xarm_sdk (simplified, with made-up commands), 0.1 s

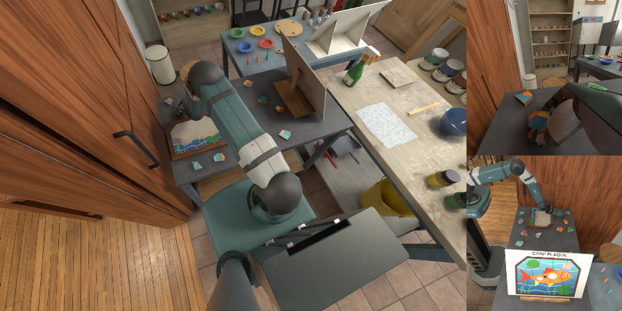R 731 161 15, 36 58 -73, 85 -53 0, 26, tips 16 17 124, 15 72 125, 6 44 68. Base. Camera -3 149 817, 40 -17 -90, -40 -92 0
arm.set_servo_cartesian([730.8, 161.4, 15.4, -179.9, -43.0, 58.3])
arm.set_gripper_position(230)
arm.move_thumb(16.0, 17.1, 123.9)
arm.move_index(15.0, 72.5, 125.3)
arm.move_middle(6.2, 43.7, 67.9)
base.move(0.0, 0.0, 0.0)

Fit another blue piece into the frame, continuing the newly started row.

arm.set_servo_cartesian([730.8, 161.5, 20.3, -179.9, -43.0, 58.2])
arm.set_gripper_position(218)
arm.move_index(15.0, 72.6, 125.3)
arm.move_middle(6.2, 43.7, 68.2)
